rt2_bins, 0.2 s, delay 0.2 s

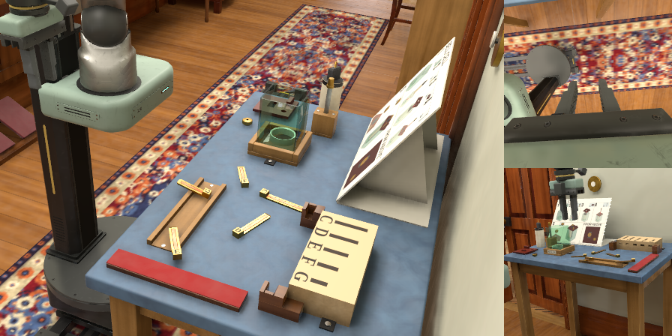R 172 -398 1055, 5 0 -100, -2 -100 0, 32. Camera 829 -1149 1493, -26 80 -54, 93 35 7

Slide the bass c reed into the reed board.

0 165 146 109 127 117 125 182
